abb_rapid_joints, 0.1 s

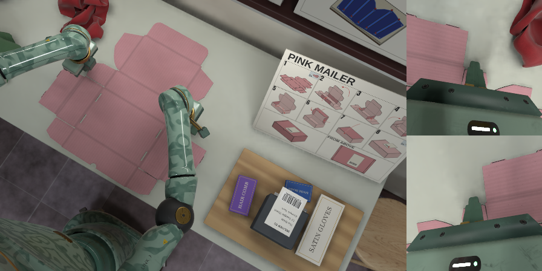R joints 75 7 -65 49 91 -121 -12, 611 -146 21, 0 -20 -98, -100 1 0, 0. L joints 85 25 -89 56 106 -106 -24, 612 268 24, -1 22 -98, 100 0 -1, 0. Torso joints 315. Base. Camera 381 -339 1135, 20 14 -97, 52 -86 -1
T_ROB_R: MoveAbsJ [75.5,7.4,-64.9,49.2,90.8,-120.8,-12.3], vmax, fine, tool0;
T_ROB_R: g_MoveTo 0.0;
T_ROB_L: MoveAbsJ [85.4,25.0,-88.9,56.1,106.0,-105.8,-23.9], vmax, fine, tool0;
T_ROB_L: g_MoveTo 0.0;
Set_torso [314.7];
Set_base [0.0,0.0,0.0];

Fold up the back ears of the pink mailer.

T_ROB_R: MoveAbsJ [73.7,9.1,-62.7,50.4,90.3,-115.8,-16.1], vmax, fine, tool0;
T_ROB_L: MoveAbsJ [83.4,26.4,-86.2,55.5,106.2,-101.4,-28.4], vmax, fine, tool0;
